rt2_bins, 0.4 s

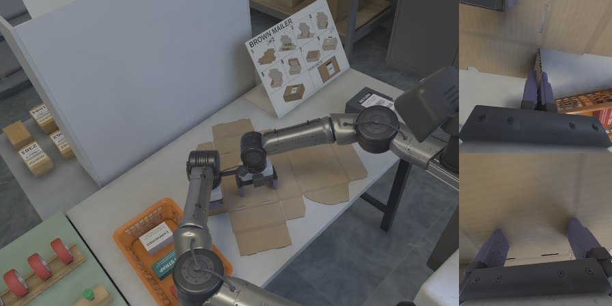R 629 67 795, 0 0 -100, -44 -90 0, 94. L 639 218 839, 0 0 -100, -89 45 0, 3. Base. Camera 16 497 1743, 60 -35 -72, -60 -79 -12

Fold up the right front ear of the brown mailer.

0 130 122 149 129 127 126 109 111 123 129 128 128 142 255 128 128 128
